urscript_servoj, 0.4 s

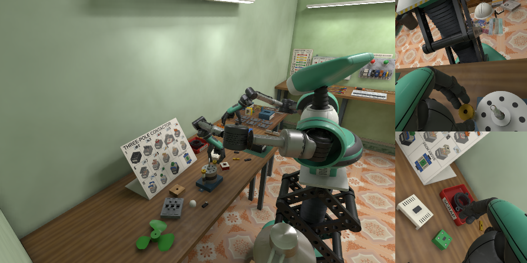R joints 59 55 -40 122 60 -84 32, 493 -170 1007, 1 0 -100, 94 34 0, 88, tips 15 -5 125, 24 98 125, 7 98 126, -10 40 66, -21 39 59. L joints 104 23 -109 68 125 -100 -115, 486 130 917, 4 19 -98, 94 32 10, 23, tips 15 -27 124, 24 -65 125, 6 -65 124, -10 -43 56, -22 -42 51. Torso joints 242. Base. Camera 112 1028 1578, 42 -79 -44, -89 -45 -4
servoj([1.0374, 0.9540, -0.6932, 2.1250, 1.0388, -1.4709, 0.5531]) # right
rq_move(22) # right
set_thumb([0.015, -0.005, 0.125]) # right
set_index([0.024, 0.098, 0.125]) # right
set_middle([0.007, 0.098, 0.126]) # right
set_ring([-0.010, 0.040, 0.066]) # right
set_little([-0.021, 0.039, 0.059]) # right
servoj([1.8141, 0.4036, -1.9013, 1.1905, 2.1900, -1.7375, -2.0144]) # left
rq_move(194) # left
set_thumb([0.015, -0.027, 0.124]) # left
set_index([0.024, -0.065, 0.125]) # left
set_middle([0.006, -0.065, 0.124]) # left
set_ring([-0.010, -0.043, 0.056]) # left
set_little([-0.022, -0.042, 0.051]) # left
set_torso([0.242])
set_base([0.000, 0.000, 0.0000])

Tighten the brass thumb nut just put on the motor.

rq_move(21) # right
set_little([-0.021, 0.040, 0.059]) # right
servoj([1.9011, 0.7289, -1.9336, 1.5720, 2.1656, -1.1870, -1.2431]) # left
rq_move(190) # left
set_thumb([0.016, -0.028, 0.124]) # left
set_index([0.024, -0.067, 0.126]) # left
set_middle([0.006, -0.066, 0.124]) # left
set_ring([-0.010, -0.042, 0.058]) # left
set_little([-0.022, -0.040, 0.053]) # left
set_base([0.000, 0.000, 0.0006])
